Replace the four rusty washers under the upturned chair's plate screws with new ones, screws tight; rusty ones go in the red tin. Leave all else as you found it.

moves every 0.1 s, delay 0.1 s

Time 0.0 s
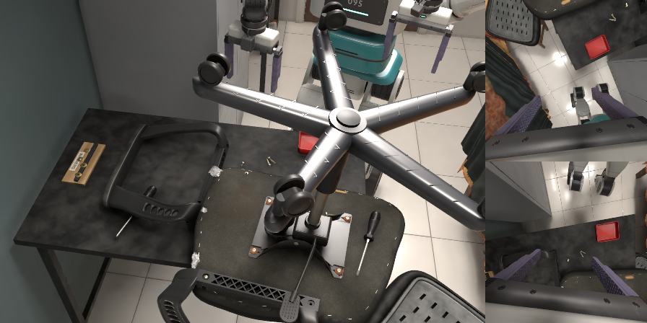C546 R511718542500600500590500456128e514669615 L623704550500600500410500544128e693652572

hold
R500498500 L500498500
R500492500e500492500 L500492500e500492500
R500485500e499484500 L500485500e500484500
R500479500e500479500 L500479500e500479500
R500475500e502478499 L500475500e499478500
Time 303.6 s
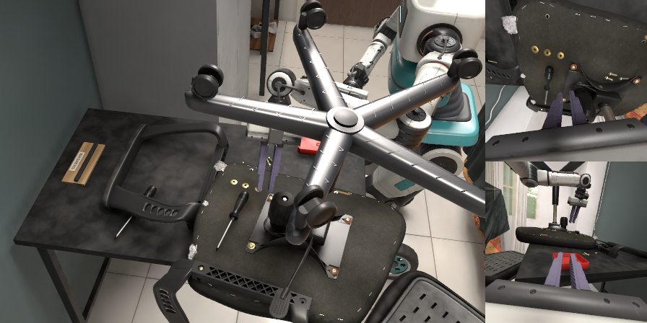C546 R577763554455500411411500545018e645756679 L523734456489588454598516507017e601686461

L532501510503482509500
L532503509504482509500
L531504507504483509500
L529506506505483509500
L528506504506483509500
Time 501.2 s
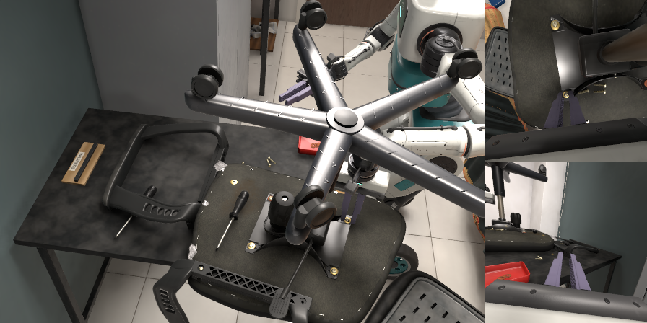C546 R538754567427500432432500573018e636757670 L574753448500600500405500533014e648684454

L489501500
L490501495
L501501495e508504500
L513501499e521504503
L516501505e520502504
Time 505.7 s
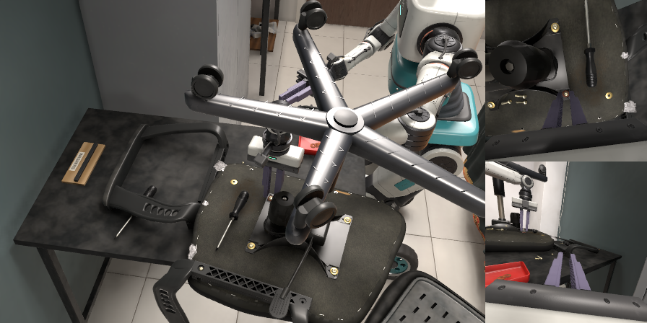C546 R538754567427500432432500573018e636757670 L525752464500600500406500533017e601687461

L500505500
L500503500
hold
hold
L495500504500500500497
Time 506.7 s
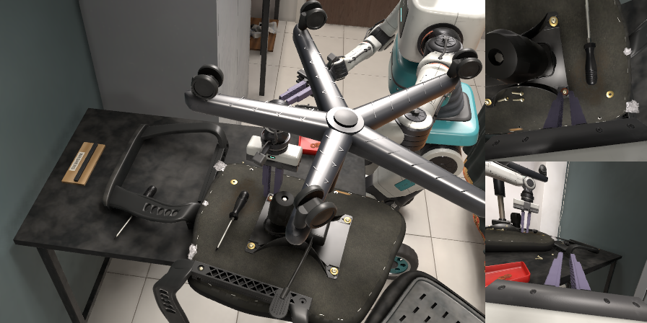C546 R538754567427500432432500573018e636757670 L526753467500600499406501533014e600687461

L508500480
L503500483
R501500499 L496501496
L491501511e486498506
R500500499 L493501518e490498505
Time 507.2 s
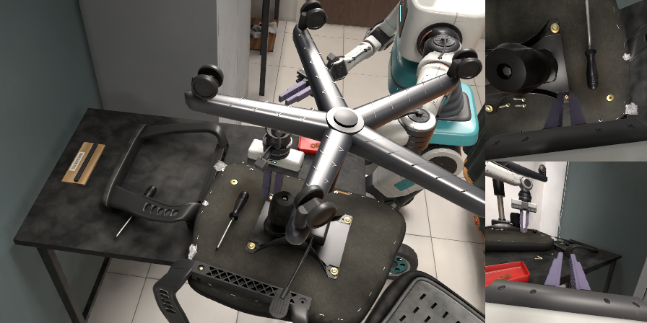C546 R538754567427500432432500573018e636757670 L525753464500600499406500533015e600687462

R499500501 L498500517e497498500
L505500504
L510500489
L508500481
L503500482
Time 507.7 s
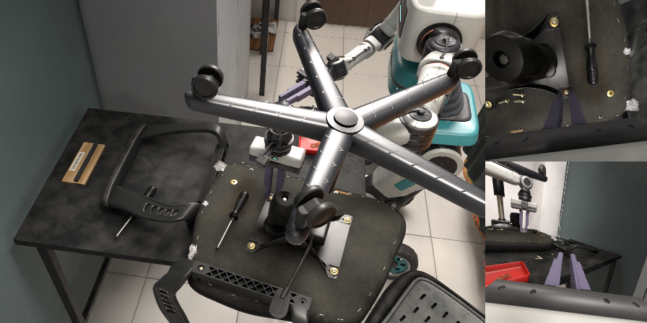C546 R538754567427500432432500573018e636757670 L526753465498600501406498534015e603686460

L496501495
R501500499 L491502510
R500500499 L493501518
R499500500 L498499517
R499500501 L505499505
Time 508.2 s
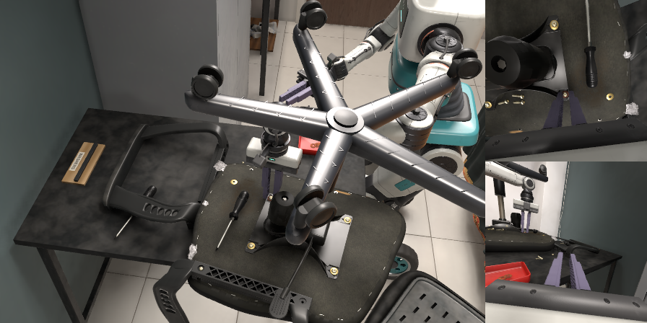C546 R538754566427500432432500573018e636757670 L526753467501600498405501533015e600686462

R500501502 L510500489
R500500501 L508500481
R500500499 L503500482
L496501496
R501499498 L491501510
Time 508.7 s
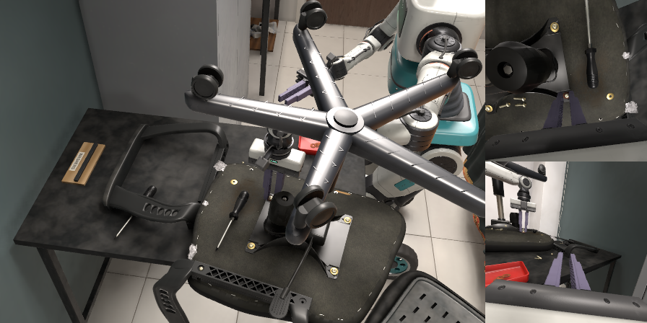C546 R538754567427500432432500573018e636757670 L525753463499600500406499534014e601686461

L493501518
R500500501 L498500517
L505499504
R499501502 L509500489
L508500481
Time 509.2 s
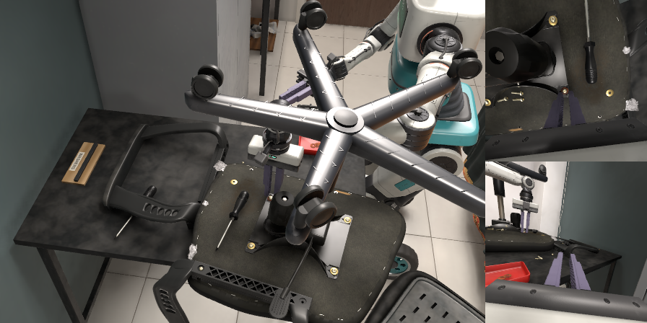C546 R538754567427500432432500573018e636757670 L526753466500600499406500533014e601687461

R500500499 L504501483
L496501496
R501499498 L491501510
L493500518
R500500501 L498499517
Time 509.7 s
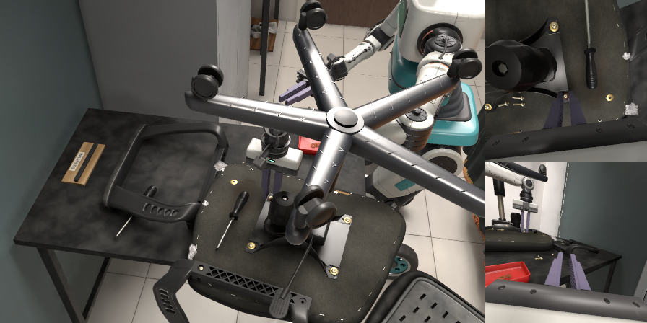C546 R538754566427500432432500573018e636757670 L525753465501600499405501532015e600687462

L505500504
L510500489
L508500481
L503500483
L496501495
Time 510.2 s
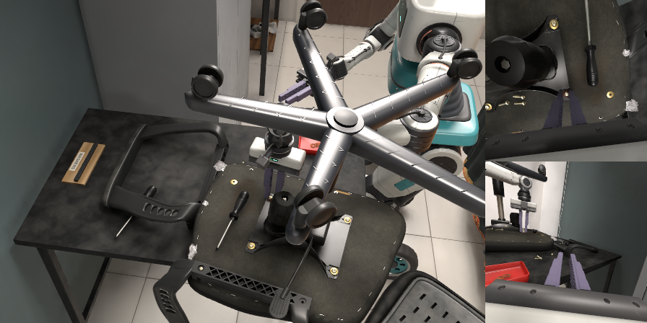C546 R538754567427500432432500573018e636757670 L526753464498600501406498534015e602687461

R500500499 L491501510
R500500499 L493500518
R500500500 L498499518
L505500504
R499501502 L509500490
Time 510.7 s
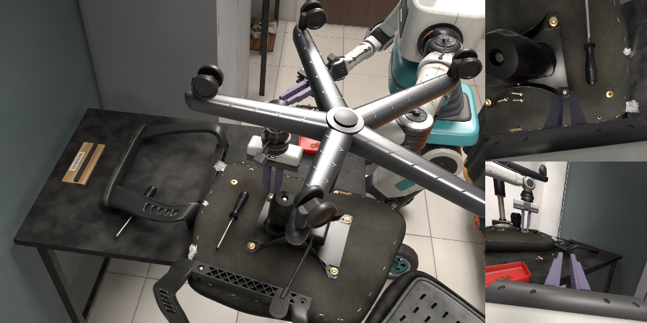C546 R538754567427500432432500573018e636757670 L526753467500600499406500533014e601687461

R500500501 L504500488
R500499499 L498500494
L497500497
hold
hold
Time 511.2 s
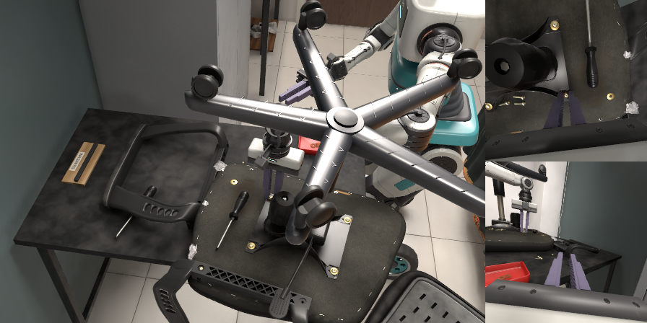C546 R538754567427500432432500573018e636756670 L526753464500600500406500533014e601687461

hold
L495499505e495497502
L491499509e491497504
L493499512e494499503
L497499514e500499499
L504499503
